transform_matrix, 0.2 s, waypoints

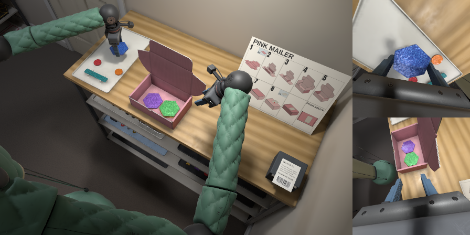R 741 -411 228, -3 57 -82, 100 -2 -6, 50. L 867 148 86, 0 1 -100, -85 -52 -1, 86. Base. Camera 216 -646 1095, 40 28 -87, 54 -84 -2
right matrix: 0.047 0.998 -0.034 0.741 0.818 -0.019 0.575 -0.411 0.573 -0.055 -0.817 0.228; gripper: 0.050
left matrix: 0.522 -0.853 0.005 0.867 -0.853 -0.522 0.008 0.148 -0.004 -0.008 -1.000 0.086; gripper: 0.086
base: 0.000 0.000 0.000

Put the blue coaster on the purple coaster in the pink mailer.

right matrix: 0.047 0.998 -0.034 0.741 0.818 -0.019 0.575 -0.411 0.573 -0.055 -0.818 0.228
left matrix: 0.516 -0.857 -0.003 0.819 -0.857 -0.516 -0.001 0.105 -0.001 0.003 -1.000 0.098; gripper: 0.078
